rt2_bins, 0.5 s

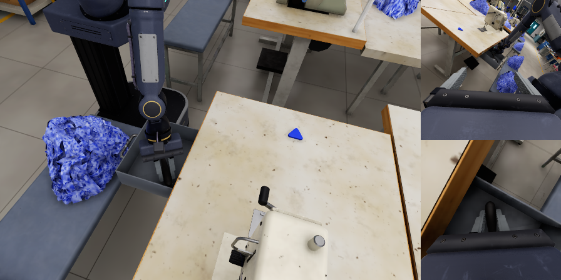R 439 -559 686, 24 -34 -91, -83 -56 0, 24. L 346 70 974, 25 -91 -32, -82 -38 42, 110. Camera 635 -874 1342, -14 59 -80, 95 30 5

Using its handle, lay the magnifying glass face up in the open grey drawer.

0 128 128 115 128 128 128 255 128 128 128 128 128 128 0
